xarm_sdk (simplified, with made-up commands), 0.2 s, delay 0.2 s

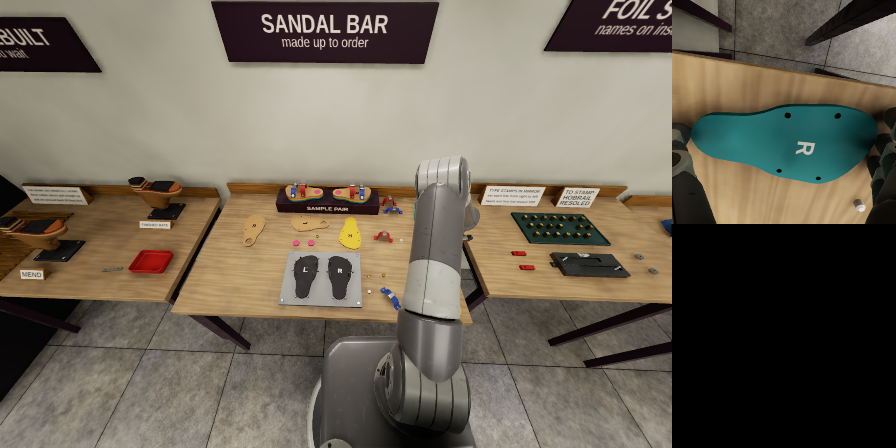R 556 -311 827, 0 0 -100, -100 -5 0, 152, tips 0 -112 163, 30 110 165, 0 110 165, -30 110 165. Base. Camera 18 155 1701, 65 -1 -76, -1 -100 0
arm.set_servo_cartesian([555.6, -310.5, 827.0, 179.9, 0.0, -87.1])
arm.set_gripper_position(850)
arm.move_thumb(0.0, -112.0, 162.8)
arm.move_index(30.3, 110.3, 164.7)
arm.move_middle(0.0, 110.5, 164.7)
arm.move_ring(-30.3, 110.5, 164.6)
base.move(0.0, 0.0, 0.0)

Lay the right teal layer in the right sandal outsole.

arm.set_servo_cartesian([555.1, -309.4, 819.5, 179.9, 0.0, -87.1])
arm.move_thumb(0.0, -103.3, 168.4)
arm.move_index(30.3, 103.7, 169.2)
arm.move_middle(0.0, 103.8, 168.8)
arm.move_ring(-30.3, 103.9, 168.7)
base.move(0.1, 0.0, 0.0)
